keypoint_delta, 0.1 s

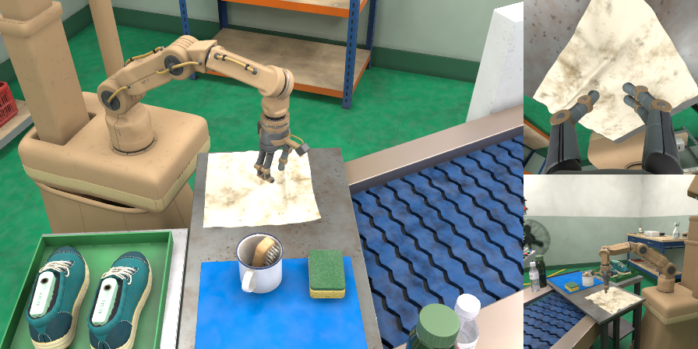R 2 802 941, -2 100 0, -66 -1 -75, 31, tips 0 -22 122, 10 22 123, -10 24 123. Camera 1586, -2 65 76, 100 3 0

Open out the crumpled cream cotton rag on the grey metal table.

R488499474487500500517500498t500504500i500496500m500494500
